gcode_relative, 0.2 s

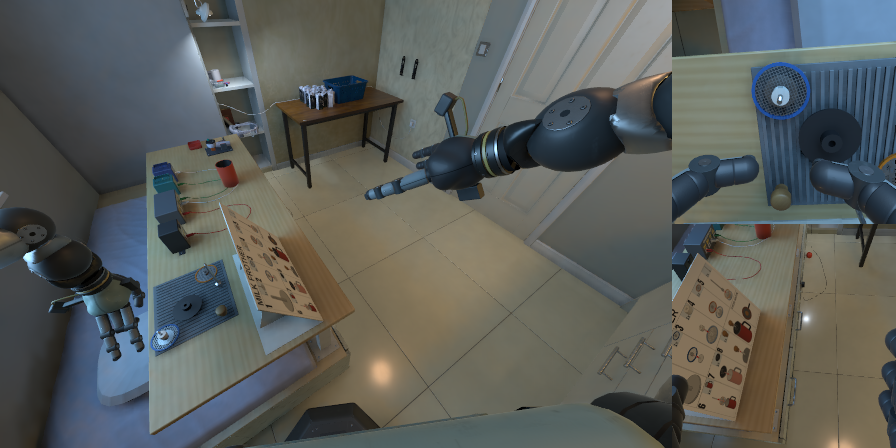R 479 -168 499, 64 44 -63, 57 -82 0, 126, tips 0 -75 145, 23 74 147, 0 74 147, -23 74 147. L 431 477 159, -2 -1 -100, 96 29 -2, 30, tips 0 25 128, 23 -100 131, 0 -23 130, -23 -100 131. Base. Camera 133 -8 739, 70 -7 -71, -10 -99 0

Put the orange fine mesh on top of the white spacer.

T2 G91 G1 X28.3 Y-7.1 Z16.8 A0.5 B0.3 C10.7 S29.6
